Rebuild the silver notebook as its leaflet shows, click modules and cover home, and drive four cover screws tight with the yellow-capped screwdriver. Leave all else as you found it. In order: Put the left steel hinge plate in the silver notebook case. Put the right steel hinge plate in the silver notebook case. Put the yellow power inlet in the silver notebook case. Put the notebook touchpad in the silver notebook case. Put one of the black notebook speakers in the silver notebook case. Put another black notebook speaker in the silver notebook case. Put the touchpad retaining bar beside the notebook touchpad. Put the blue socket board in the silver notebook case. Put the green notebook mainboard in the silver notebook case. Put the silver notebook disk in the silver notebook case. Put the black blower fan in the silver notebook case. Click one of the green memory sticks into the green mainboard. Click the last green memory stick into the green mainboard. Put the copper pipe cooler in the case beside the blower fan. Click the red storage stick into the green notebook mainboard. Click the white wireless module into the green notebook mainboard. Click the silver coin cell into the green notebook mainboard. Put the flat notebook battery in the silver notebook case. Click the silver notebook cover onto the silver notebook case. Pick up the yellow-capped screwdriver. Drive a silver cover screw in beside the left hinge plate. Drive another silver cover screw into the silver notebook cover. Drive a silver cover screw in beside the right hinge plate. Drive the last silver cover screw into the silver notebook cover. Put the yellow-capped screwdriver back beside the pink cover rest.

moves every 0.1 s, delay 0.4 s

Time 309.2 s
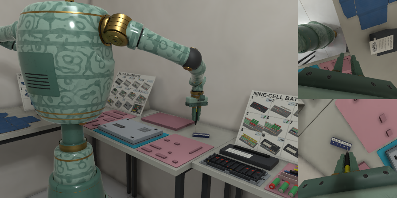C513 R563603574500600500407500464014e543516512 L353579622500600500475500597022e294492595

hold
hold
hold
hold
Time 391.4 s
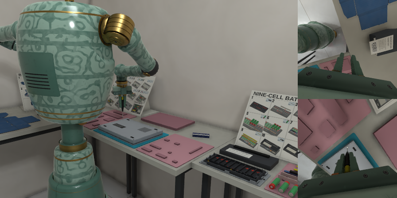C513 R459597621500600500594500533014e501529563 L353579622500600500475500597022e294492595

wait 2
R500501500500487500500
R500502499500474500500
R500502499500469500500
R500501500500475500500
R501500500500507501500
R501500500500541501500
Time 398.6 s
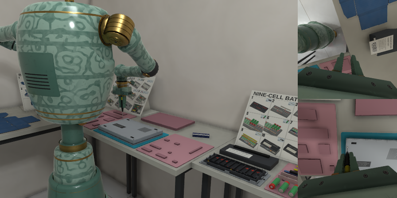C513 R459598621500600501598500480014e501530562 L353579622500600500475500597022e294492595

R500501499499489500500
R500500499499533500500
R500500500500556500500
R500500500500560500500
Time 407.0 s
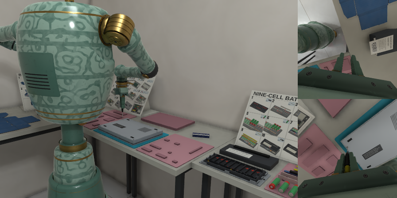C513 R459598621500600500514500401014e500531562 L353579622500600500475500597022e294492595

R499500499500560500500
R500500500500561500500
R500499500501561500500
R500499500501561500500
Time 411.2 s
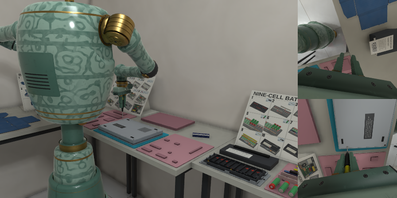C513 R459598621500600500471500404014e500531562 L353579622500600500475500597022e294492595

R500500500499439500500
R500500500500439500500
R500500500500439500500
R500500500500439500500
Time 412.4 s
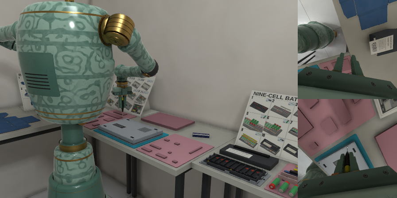C513 R459598621500600500577500563014e500530563 L353579622500600500475500597022e294492595

R501500499501561500500
R501500499500560501500
R501500499500560501500
R500500499500560500500
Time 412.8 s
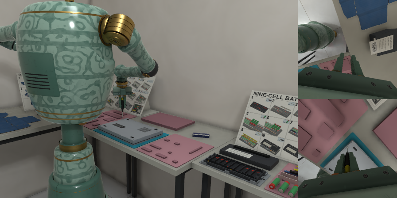C513 R459598621500600501600500501014e500531562 L353579622500600500475500597022e294492595

R500500499500561500500
R500500499500561501500
R500500500500561501500
R500500500500560500500
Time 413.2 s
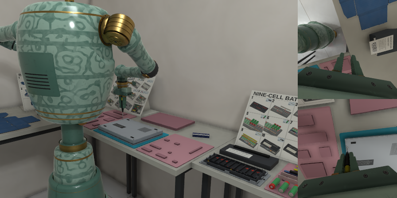C513 R459598621500600501564500423014e500532562 L353579622500600500475500597022e294492595

R499500500500560500500e499498502
R499500500500561500500
R500500499500562500500
R500499499500561500500
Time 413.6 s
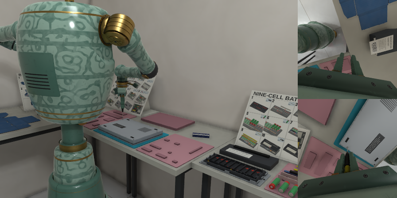C513 R459598621500600500481500402014e500532561 L353579622500600500475500597022e294492595

R500499499501560500500
R499500500501561500500
R500500500501561500500
R500500500501560500500
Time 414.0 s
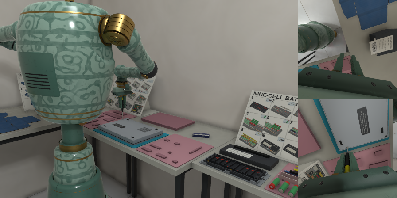C513 R459598621500600499411500454014e499532562 L353579622500600500475500597022e294492595

R500500499501561501500
R500499499501561501500
R500499499500561501500
R500500500500557501500
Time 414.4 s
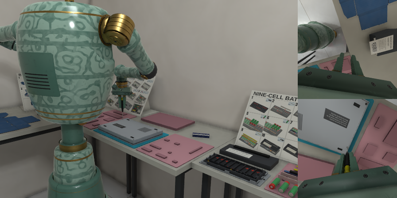C513 R459598621500600500413500549014e499533561 L353579622500600500475500597022e294492595

R500500500500536500500
R500500500500514500500
hold
hold
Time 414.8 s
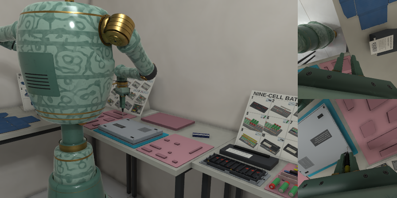C513 R459598621499600500471500596014e498535560 L353579622500600500475500597022e294492595

hold
hold
R500499500500475500500
R500497500500451500500
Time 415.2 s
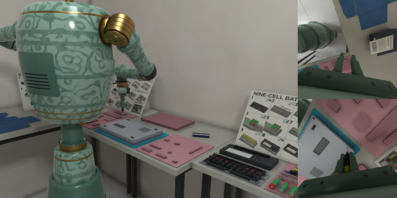C513 R459598621499600500483500599014e498535560 L353579622500600500475500597022e294492595

R500497500500440500500
R500498499499440500500
R500499499499440500500
R500499500500439500500
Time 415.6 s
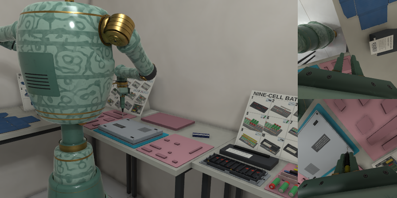C513 R459598621499600500451500587014e499534560 L353579622500600500475500597022e294492595

R500499500500439499500
R501499500500440499500
R500499499499440499500
R500500499499439500500
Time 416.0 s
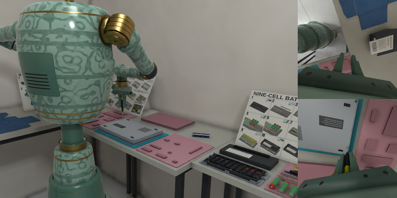C513 R459598621499600499401499517014e499533561 L353579622500600500475500597022e294492595

R500500500500439500500
R501500500500440500500
R501499500500440500500
R501499500500439500500
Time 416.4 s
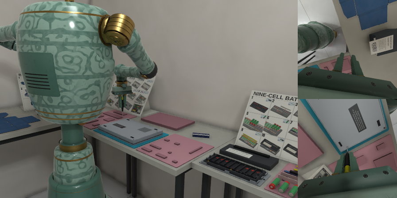C513 R459598621501600499425500434014e499532562 L353579622500600500475500597022e294492595

R500499500500439500500
R500500500500440500500
R500500500499440500500
R500500500499439500500
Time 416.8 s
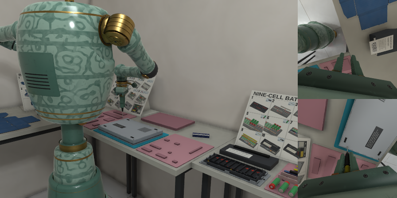C513 R459597621500600500504500400014e500532562 L353579622500600500475500597022e294492595

R499499500500439500500
R500499500500439500500
R500500500500440500500
R499500500500443500500
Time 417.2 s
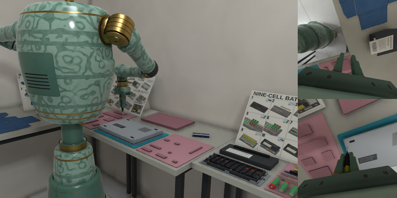C513 R459598621500600500580500439014e500531562 L353579622500600500475500597022e294492595

R499500500500464500500
R500499500500487500500
R500499499500498500500
hold
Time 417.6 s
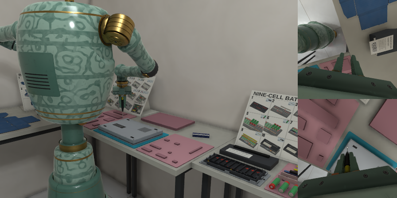C513 R459598621500600500596500529014e500531562 L353579622500600500475500597022e294492595

hold
hold
R500500500
R500500500500499500500
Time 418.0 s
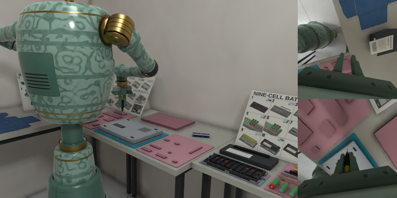C513 R459597621500600500594500533014e500531562 L353579622500600500475500597022e294492595

hold
R500499500500499500500
R500500500500489500500
R500502500500477499500
R500502499500470499500
R500501499500473500500
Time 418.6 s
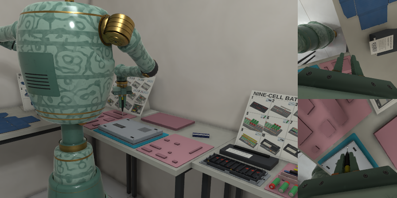C513 R459598621500600500594500534014e500531562 L353579622500600500475500597022e294492595

R501500499501503501500
R501500500501538501500
R501500500500557501500
R500500499500560500500
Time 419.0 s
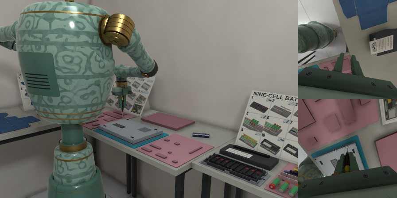C513 R459598621500600500575500566014e500531562 L353579622500600500475500597022e294492595

R500500499500561500500
R500500499500561500500
R500500500500561501500
R500500500500560500500
